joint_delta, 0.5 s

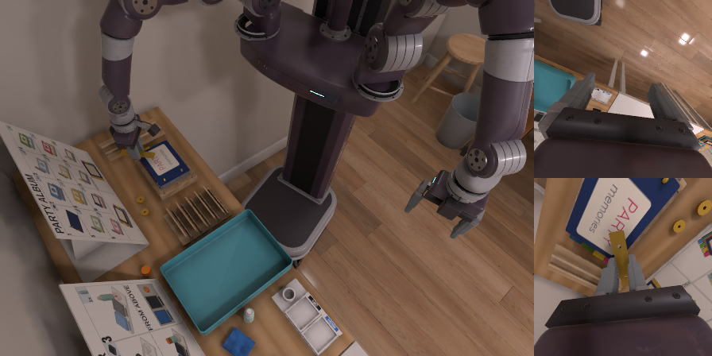R joints 21 67 7 87 -1 19 39, 464 -349 889, 0 -1 -100, 86 50 0, 21. L joints 48 13 29 102 0 36 -48, 302 453 1110, 0 0 -100, 0 100 0, 94. Torso joints 860. Base. Camera 806 318 1765, -48 -27 -83, -56 82 6

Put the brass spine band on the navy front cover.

R413465532557498449363479 L500500500500501500499500 B500500500
